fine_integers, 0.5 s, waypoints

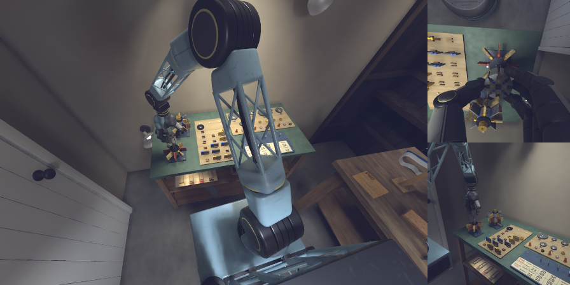R 653 275 211, 0 2 -100, 8 100 2, 50, tips 0 -38 176, 30 19 178, 0 35 178, -30 19 178. Camera 13 184 904, 60 -16 -79, -26 -96 0
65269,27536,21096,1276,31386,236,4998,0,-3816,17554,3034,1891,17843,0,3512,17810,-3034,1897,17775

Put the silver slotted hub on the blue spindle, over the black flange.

64308,27626,19671,1281,31471,265,3500,0,-1064,16772,3034,335,17300,0,1927,17427,-3034,533,17303
